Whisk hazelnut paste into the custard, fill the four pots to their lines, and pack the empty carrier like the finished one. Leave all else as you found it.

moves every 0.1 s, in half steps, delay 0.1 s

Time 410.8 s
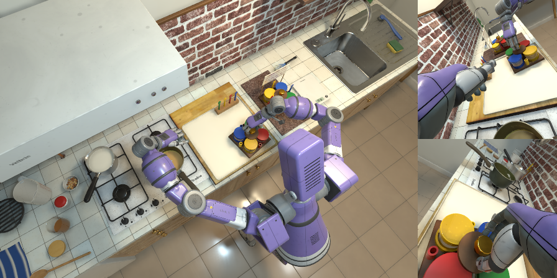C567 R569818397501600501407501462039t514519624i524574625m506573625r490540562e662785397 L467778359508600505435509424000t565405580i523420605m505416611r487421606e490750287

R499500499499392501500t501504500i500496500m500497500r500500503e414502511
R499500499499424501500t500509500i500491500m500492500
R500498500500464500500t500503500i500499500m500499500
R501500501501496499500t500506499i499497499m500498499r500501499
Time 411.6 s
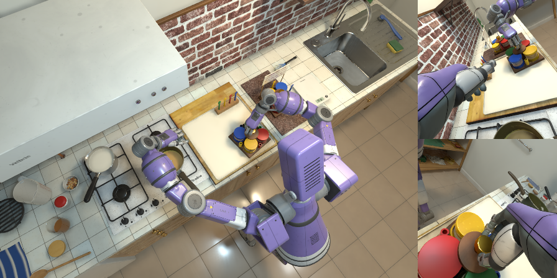C567 R569818397500600501427501432028t515527624i524571625m506569624r490540563e650787399 L467779359508600505435509424000t565405580i523420605m505416611r487421606e490750287

R500500500501614501500
R500500500500610503500r500500497
R499500499499604501500
R499500499499606501500t502515496m499495499r500501497
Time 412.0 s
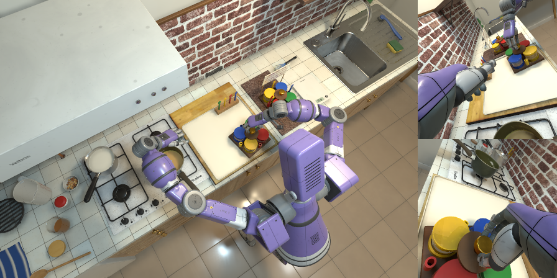C567 R569818397500600501400500506027t515526624i524569625m507567624r490540560e665783396 L467778359508600505435509424000t565405580i523420605m505416611r487421606e490750287

R497500500500608500500
R497500500500612500500
R497500503500614500500t503514497i498494499m500496499r500501499
R497500503500586500500t502506499i499498500m500499500
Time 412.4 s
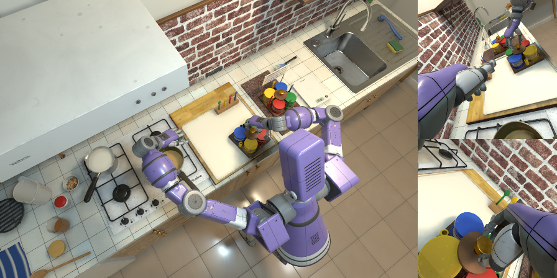C567 R569818397500600500433500574027t513525624i524568625m506567624r490541558e660782397 L467778359508600505435509424000t565405580i523420605m505416611r487421606e490750287

R497500503501550499500t501500500i500501500m500501500r500500501
R497500503501516499500t501500500i501502500m500502500r500499501
R499500501501492499500t501500500i501503500m500503500
R499502501499452499500t502500500i501504500m500503500
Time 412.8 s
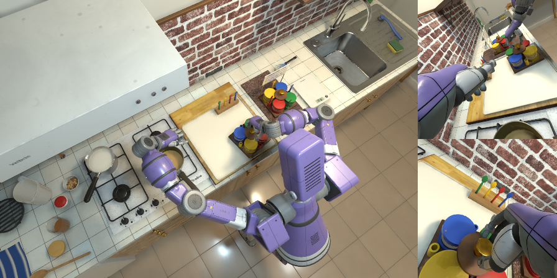C567 R569818397500600501457499590032t512522624i524569625m506568624r490541558e650782399 L467778359508600505435509424000t565405580i523420605m505416611r487421606e490750287

R499502501499412499500i500503500m500503500e573502488
R501502501499392499500t502500499
R503500503500388500500
R500500503499390501500
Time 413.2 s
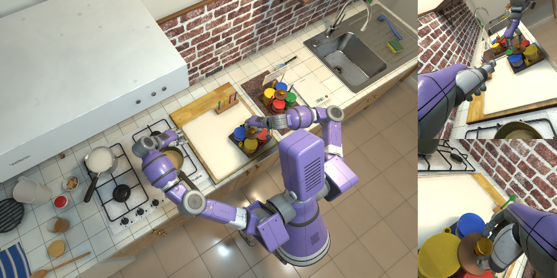C567 R569818397501600501413501549035t514521624i524573625m506571624r490541558e662782397 L467778359508600505435509424000t565405580i523420605m505416611r487421606e490750287

R499500501499394501500t500499500m500501500r500500502
R499500501499392501500t500499501m500502501r500499505
R499500501499386501500i499501500r500499506
R499500501500386500500t501499501m501502501r500500505e431510514
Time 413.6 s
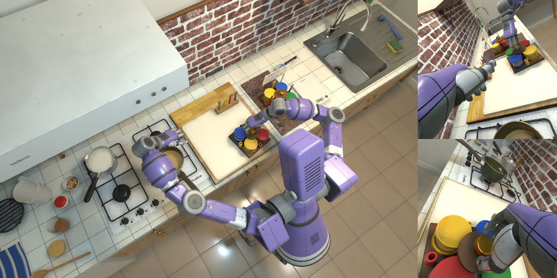C567 R569818397500600501404500474037t514521624i524573625m506572625r490540561e664785396 L467778359508600505435509424000t565405580i523420605m505416611r487421606e490750287

R499500499500386500500r500500503
R499498499500404503500t501505500i500495500m500495500r500500502
R499500499499440501500i500490500
Rt500505500m500494500
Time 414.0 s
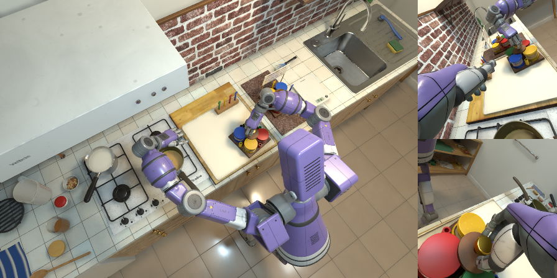C567 R568818397498600500445499416035t515522624i524572625m506571626r490540566e648787399 L467779359508600505435509424000t565405580i523420605m505416611r487421606e490750287

R501500501501502499500t500504500i500502500m500495500
R503502503501536499500t499500500i500500499m500497500e534494500
R503502503501578499500t500506499i499494499m500497499r500500499
R504502501501606499500t502512497i499489498m500495497r500500497
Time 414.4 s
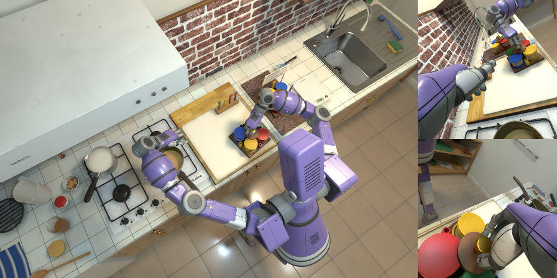C567 R568818397500600500435500424030t515524625i524571625m506568626r490540566e648786399 L467779359508600505435509424000t565405580i523420605m505416611r487421606e490750287

R503500500500614500500t503517495i498487497m500492496
R503500500500614500500t503516496r500500497
R501500499501612501500r500500497e544476489
R501498499501610501500
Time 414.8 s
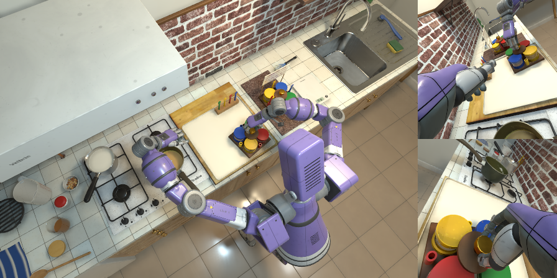C567 R569818397501600501400501493027t514526624i524569625m506566625r490540562e664785396 L467778359508600505435509424000t565405580i523420605m505416611r487421606e490750287

R499498499500608503500m500494498r500500497
R499500499501608501500t504516496r500501497
R497500500501614501500
R497498500501606501500
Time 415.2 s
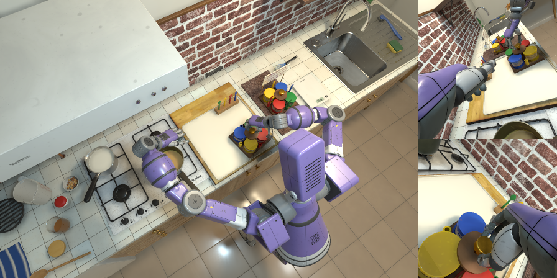C567 R569818397501600500425501566027t514525624i524568625m506566624r490541559e663781397 L467778359508600505435509424000t565405580i523420605m505416611r487421606e490750287

R497498500501570501500i499490498r500501498
R496498501503534500500
hold
Rt506518495i498492498m500496499r500501499
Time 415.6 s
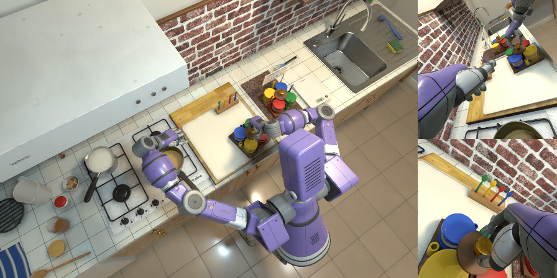C567 R569818397500600501460500592027t513524624i524567625m506565624r490542557e650781399 L467778359508600505435509424000t565405580i523420605m505416611r487421606e490750287

R496498501500500500500
hold
Rt504512497i499494498m500498499
R494498500t501503500i500499500m500499500
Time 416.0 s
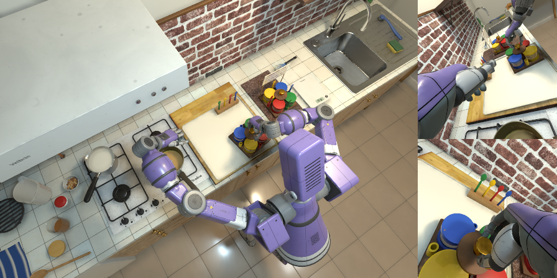C567 R569818397501600500460500592027t514524624i523567625m506565624r490543556e650781399 L467778359508600505435509424000t565405580i523420605m505416611r487421606e490750287

R496500499500498500500t499500500i500501500m500501500
R496498499500490500500t500499500i500502500m500502500
R496500499500472500500t500499500i500502500m500503500
R499500499500434500500t501498500i500503500m500503500
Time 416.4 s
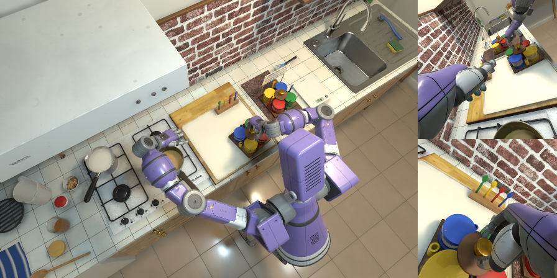C567 R569818397501600501456500590032t513521624i523569625m506567625r490543556e650781399 L467778359508600505435509424000t565405580i523420605m505416611r487421606e490750287

R500502500499402499500t501497500i500505500m500506500r500499503
R501500501499388501500t502497500r500499505
R501500501499390501500t501500500m500504500r500499505e552502487
R499498501500394503500t501501500r500499506
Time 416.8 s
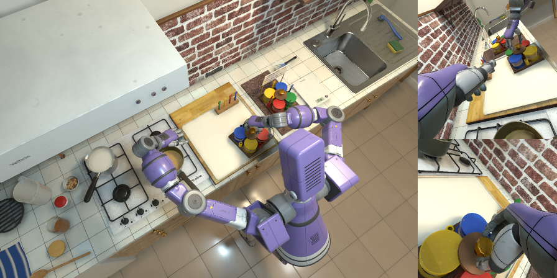C567 R569818397501600500409501542040t514518624i524573625m506572625r490542559e663783397 L467778359508600505435509424000t565405580i523420605m505416611r487421606e490750287

R499498501500394503500r500499505
R499500501499390501500r500499504
R499500501499386501500
R497500500499384501500r500500501
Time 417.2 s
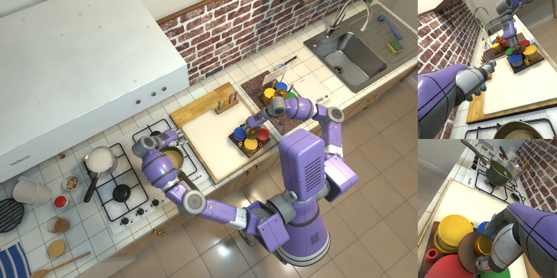C567 R569818397500600501406500466039t514519624i524574625m506573625r490540565e663785396 L467778359508600505435509424000t565405580i523420605m505416611r487421606e490750287

R499500499500388500500t501503500i500498500m500499501
R500498497501420501500t501508500i500492500m500493501e431498508
R501498499501456501500t500502500i500497500m500498500
R503500500501484499500t500507499i500497499m500497499r500500499
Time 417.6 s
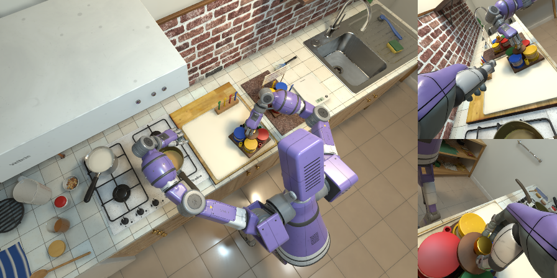C567 R568818397499600500447499415032t515523625i524570626m506570626r490540566e647787399 L466779359508600505435509424000t565405580i523420605m505416611r487421606e490750287

Rt501512497i499495498m500496498r500500497
Rt501517496i499492498m500493498
R499500501500500500500i499492498r500500497
Rt501510498i499494499m500496499r500500497
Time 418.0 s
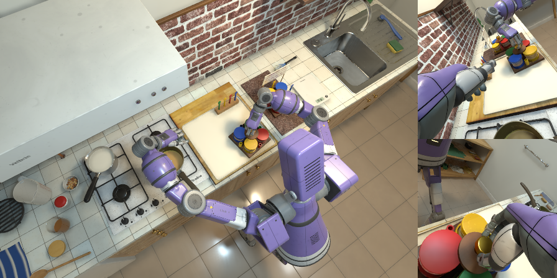C567 R569818397499600500451500413028t515526624i524570625m506569625r490540563e645786399 L467778359508600505435509424000t565405580i523420605m505416611r487421606e490750287

hold
Rr500500497
R500500500500506500500r500501497
R500500500500518500500
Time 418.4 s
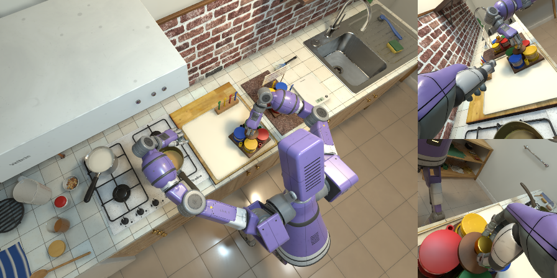C567 R568818397499600500451500413028t515526624i523570625m506569625r490540560e645786399 L467778359508600505435509424000t565405580i523420605m505416611r487421606e490750287

R500500500500554500500
R500500500501592499500r500501498e581494492
R500500500500610500500
R500500500500608500500t501513497i499492499m500495499
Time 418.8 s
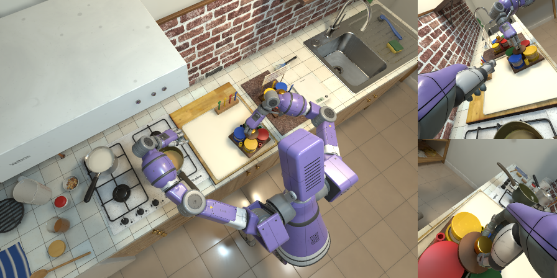C567 R569818397500600501417501445028t515526624i524570625m506568625r490542557e655786398 L467778359508600505435509424000t565405580i523420605m505416611r487421606e490750287

R500500500499606501500t501515496i499492498m500494498r500501499e554478488
R497500500499606501500t502516496i499492498
R497502500499608501500
R499500501500610500500e473500507
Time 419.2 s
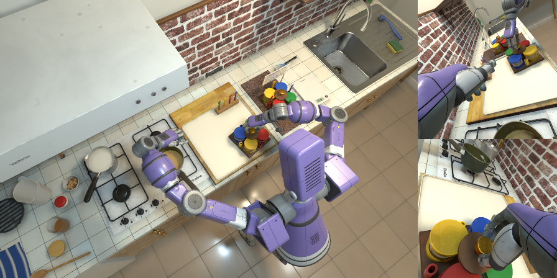C567 R569818396501600501402501518027t513525624i524568625m506567625r490543556e666782396 L467778359508600505435509424000t565405580i523420605m505416611r487421606e490750287

R499500501500610500500
R497500503500614500500t506516496
R497500503501598499500t504508498i499497499m500497499
R497500500501558499500t503500500i500501500m500501500
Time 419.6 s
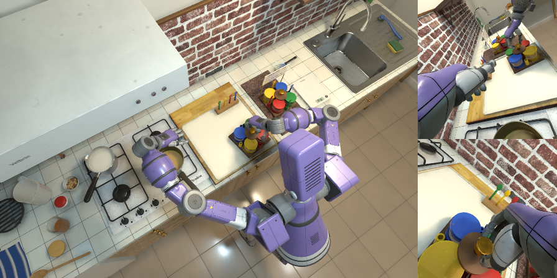C567 R569818397500600500444500583026t509526624i524568625m506566624r490543556e657782398 L467778359508600505435509424000t565405580i523420605m505416611r487421606e490750287

R497500500501526499500t503499500m500502500e472492503
R500500500500490500500t504498500i500503500m500503500
Rt503499500i500503500m500503500
Rt502498500i500504500m500504500
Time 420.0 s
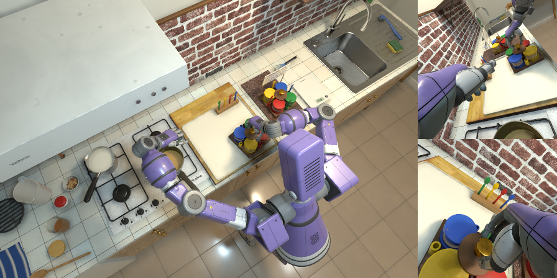C567 R569818397500600501452499588032t511522624i524570625m506569624r490543556e651781399 L467778359508600505435509424000t565405580i523420605m505416611r487421606e490750287

Rt501498500i500502500
hold
hold
R499500499499500499500t501499501m500501501r500498505
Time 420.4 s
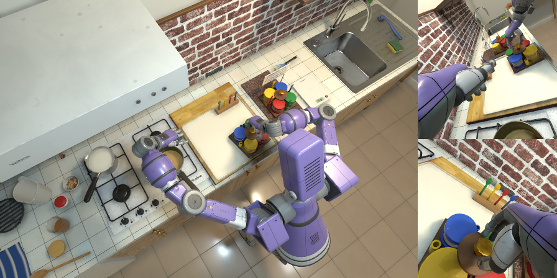C567 R569818397500600501452499588037t512521624i524572625m506572624r490543556e652781399 L467778359508600505435509424000t565405580i523420605m505416611r487421606e490750287

R499500496499498499500t502499501i500501501r500497506
R497500497499490499500m500501501r500497507
R499500499500474500500t502500500m500501500r500499506
R501500501500444500500
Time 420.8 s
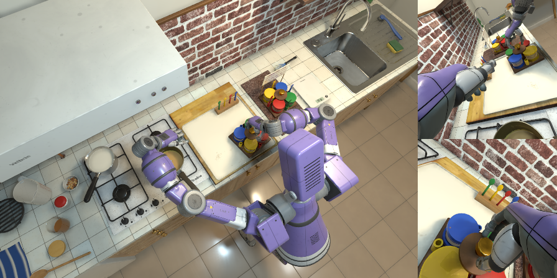C567 R569818396501600500447501585039t514520625i524573626m506573625r490540562e652781399 L467778359508600505435509424000t565405580i523420605m505416611r487421606e490750287

R501500501500420500500
R501500501500410500500
R500500500499410501500r500500501
R500500500499408501500
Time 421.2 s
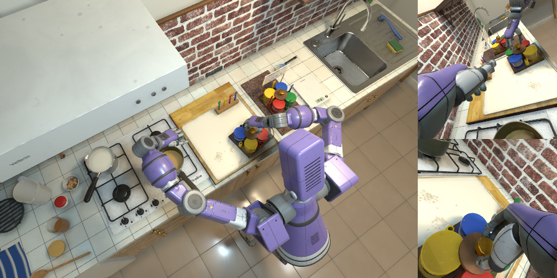C567 R569818396502600501410501544039t515520624i524573626m507574625r490540565e662783397 L467778359508600505435509424000t565405580i523420605m505416611r487421606e490750287

R499498501500420503500
R499500501500446503500
R500500500500472500500
R500500500500488500500
